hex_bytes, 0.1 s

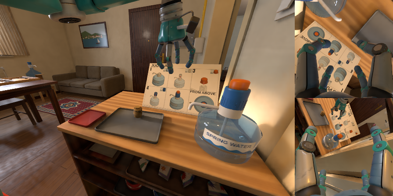R 260 -228 -62, -13 50 86, 97 -10 20, 126, tips 0 -73 123, 72 0 123, 0 72 123, -72 0 123. L 94 20 359, 22 95 22, -43 30 -85, 73, tips 0 43 123, 43 0 123, 0 -43 123, -44 0 123. Head 35 22. Camera 295, 0 37 93, 100 0 0

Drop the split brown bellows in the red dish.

8008008008008008000008008008008008008008008008008008008006ED81685986C82477269A800800800800800800800800800800800800800800
